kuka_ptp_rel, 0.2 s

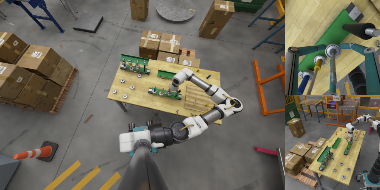R joints 80 78 -87 116 -95 85 48, 391 -333 87, 0 0 -100, -98 17 0, 43, tips 0 -27 199, 25 15 199, -24 15 199. Torso joints 406. Base. Camera 42 -18 1046, 36 -4 -93, -13 -99 -1

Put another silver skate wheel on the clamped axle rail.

GRIP(48.2)
SET_thumb({thumb_x 0.0, thumb_y -2.0, thumb_z 0.0})
SET_index({index_x 1.9, index_y 1.5, index_z 0.2})
SET_middle({middle_x -3.3, middle_y 1.3, middle_z 0.2})
